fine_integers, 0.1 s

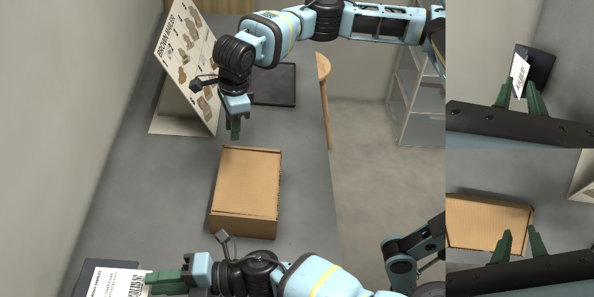R 613 -106 149, 0 -1 -100, 26 -97 1, 30. L 764 277 87, 96 -8 -26, -26 0 -97, 26. Base. Camera 638 799 901, 0 -74 -67, -100 0 1
61306,-10628,14912,31082,4137,-51,3012,76445,27699,8710,-13680,14588,-11394,2600,0,0,0

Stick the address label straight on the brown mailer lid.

61310,-10633,14903,31084,4143,-55,3012,78131,27613,8239,-13690,14581,-11381,2600,12,8,0
